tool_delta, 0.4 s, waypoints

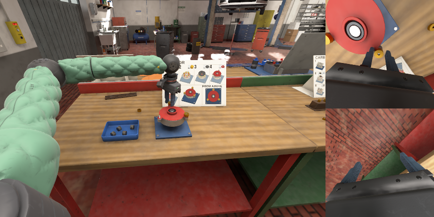R 786 281 141, 0 100 0, -86 0 51, 110. L 36 395 685, 0 100 0, -63 0 77, 33. Head 31 32. Camera 504, 0 54 84, 100 0 0

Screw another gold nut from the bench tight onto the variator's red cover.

R500500500500500500500 L499500500500500462499 E500500
